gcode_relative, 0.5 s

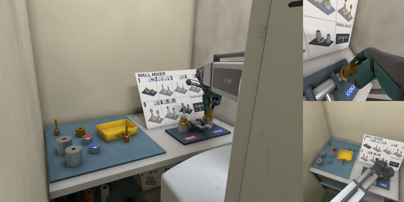R 651 -314 98, 0 0 -100, 51 -86 0, 30, tips 15 25 121, 24 69 123, 4 71 123, -8 28 64, -17 31 56. Base. Camera -147 353 433, 88 -39 -28, -40 -92 2

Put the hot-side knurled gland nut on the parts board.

G91 G1 X-1.2 Y0.5 Z0.3 A-0.2 B0.3 C51.4 S15.2
M100 (middle) 0.6 -1.4 -0.6
